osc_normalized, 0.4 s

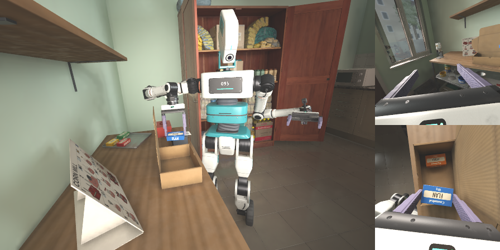R 400 -247 965, 19 9 -98, 27 -96 -4, 99. L 216 423 992, 95 -29 -7, -29 -96 -3, 128. Base. Camera 1228 134 1296, -90 -33 -30, -33 94 -6

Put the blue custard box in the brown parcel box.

[0.406, 0.197, -0.256, 0.031, -0.213, 0.324, -0.50, 0.000, 0.000, 0.000, 0.000, 0.000, 0.000, -1.00, 0.000, 0.000, 0.000]
